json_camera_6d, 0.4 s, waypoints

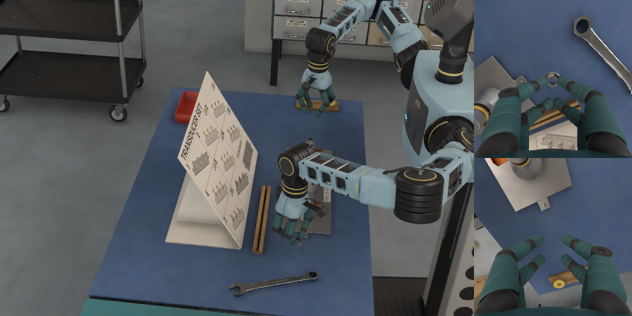R 233 -151 2060, -1 81 58, -87 -29 39, 26, tips 19 -21 132, 19 21 131, -19 21 131, -19 -21 131. L 133 186 1662, -1 82 58, -62 45 -65, 13, tips 18 14 131, 19 -15 131, -19 -6 128, -19 7 128. Base. Camera 1164, 2 -82 -58
{"right": {"position": [0.233, -0.151, 2.060], "rotation": [-0.485, 0.503, -0.715, -0.874, -0.293, 0.388], "gripper": 0.026, "thumb": [0.019, -0.021, 0.132], "index": [0.019, 0.021, 0.131], "middle": [-0.019, 0.021, 0.131], "ring": [-0.019, -0.021, 0.131]}, "left": {"position": [0.133, 0.186, 1.662], "rotation": [0.788, 0.361, -0.498, -0.615, 0.448, -0.649], "gripper": 0.013, "thumb": [0.018, 0.014, 0.131], "index": [0.019, -0.015, 0.131], "middle": [-0.019, -0.006, 0.128], "ring": [-0.019, 0.007, 0.128]}, "base": [0.000, 0.000, 0.000]}

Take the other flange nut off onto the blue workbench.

{"right": {"position": [0.222, -0.129, 2.027], "rotation": [-1.000, -0.022, -0.002, 0.011, -0.577, 0.817], "gripper": 0.025, "thumb": [0.019, -0.021, 0.131], "index": [0.019, 0.021, 0.131], "middle": [-0.019, 0.021, 0.131], "ring": [-0.019, -0.021, 0.131]}, "left": {"position": [0.132, 0.220, 1.682], "rotation": [0.780, 0.372, -0.503, -0.626, 0.439, -0.645], "gripper": 0.000, "thumb": [0.018, 0.005, 0.128], "index": [0.019, -0.003, 0.126], "middle": [-0.019, -0.002, 0.127], "ring": [-0.019, 0.004, 0.127]}, "base": [0.000, 0.000, 0.000]}
